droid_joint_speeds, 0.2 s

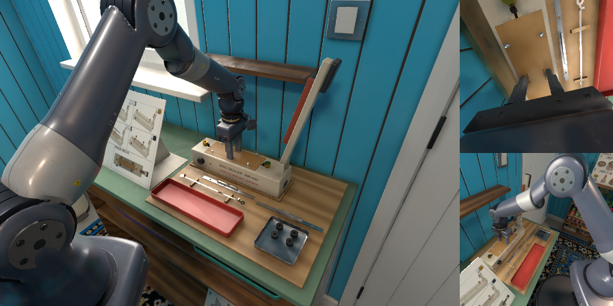R joints 32 59 67 0 54 91, 531 -289 95, 0 0 -100, -84 54 0, 41. Torso joints 584. Base. Camera -168 -311 600, 81 4 -59, 1 -100 -6

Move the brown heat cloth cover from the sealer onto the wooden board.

[0.00, 0.00, 0.00, -0.01, 0.00, 0.00, 0.76, 0.000, 0.000, 0.000, 0.00]
